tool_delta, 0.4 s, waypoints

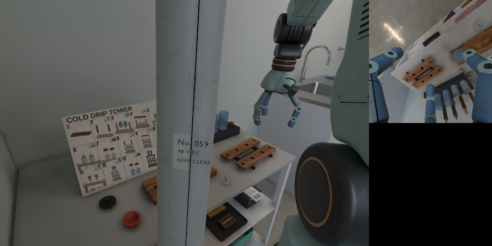R 275 242 573, -1 100 1, -85 -2 53, 92, tips 0 -59 147, 45 26 147, -45 26 147. Base. Camera 568, 1 42 91, 100 -3 0

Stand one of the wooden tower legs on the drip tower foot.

R464516503499499535469t500514500i483491500m517491500 B500500500
